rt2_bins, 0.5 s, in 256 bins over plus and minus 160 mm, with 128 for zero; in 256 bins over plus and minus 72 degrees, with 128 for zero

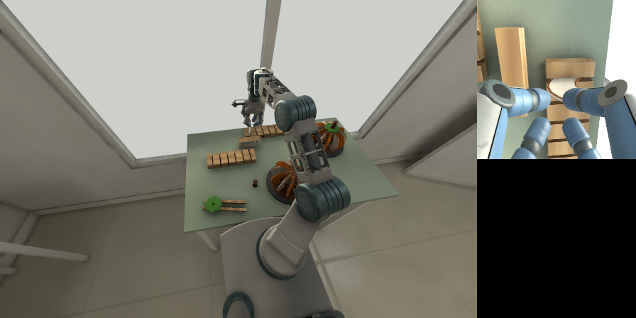R 692 -51 136, 11 0 -99, 68 -72 8, 25, tips 0 -22 157, 22 0 157, 0 22 157, -22 0 158. Base. Camera 13 149 726, 59 -11 -80, -18 -98 0

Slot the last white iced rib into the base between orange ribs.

0 128 128 101 128 128 128 232 128 133 128 122 128 128 128 124 128 134 128 129 128 128 128
